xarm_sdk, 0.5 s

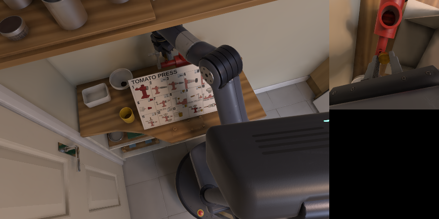R 581 166 237, 0 -10 -100, -85 -52 5, 26. Base. Camera -21 281 974, 41 -4 -91, -25 -97 -7
arm.set_servo_cartesian([581.0, 166.2, 237.1, 177.1, -4.9, -58.4])
arm.set_gripper_position(203)
base.move(0.0, 0.0, 0.0)

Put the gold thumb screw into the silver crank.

arm.set_servo_cartesian([590.8, 171.0, 230.5, 179.8, 0.3, -58.9])
arm.set_gripper_position(0)
base.move(0.0, -0.2, 0.0)
